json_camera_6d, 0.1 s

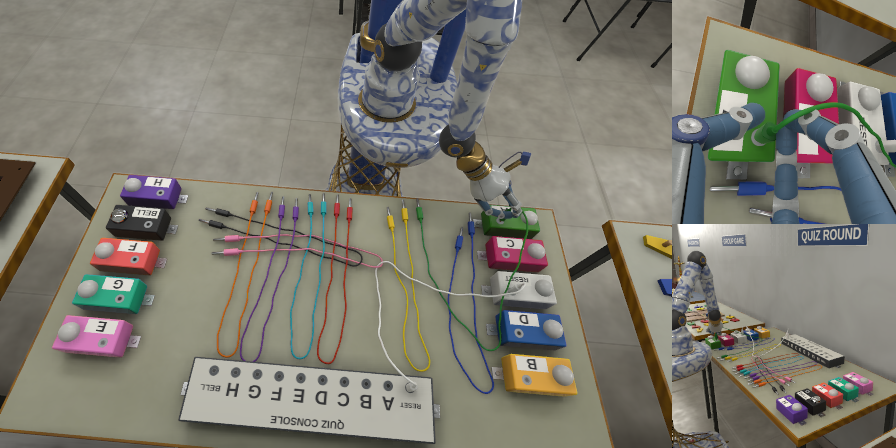R 425 -30 881, 67 59 45, -39 79 -46, 12, tips 0 -26 146, 9 4 148, -3 5 146. Base. Camera 844, 3 -49 -87
{"arm": {"position": [0.425, -0.030, 0.881], "rotation": [0.634, -0.133, -0.762, -0.392, 0.794, -0.464], "gripper": 0.012, "thumb": [0.000, -0.026, 0.146], "index": [0.009, 0.004, 0.148], "middle": [-0.003, 0.005, 0.146]}, "base": [0.000, 0.000, 0.000]}

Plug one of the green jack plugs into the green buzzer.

{"arm": {"position": [0.424, -0.025, 0.898], "rotation": [0.636, -0.131, -0.761, -0.390, 0.795, -0.464], "gripper": 0.004, "thumb": [0.000, -0.027, 0.146], "index": [0.002, 0.001, 0.147], "middle": [-0.001, 0.001, 0.146]}, "base": [0.000, 0.000, 0.000]}
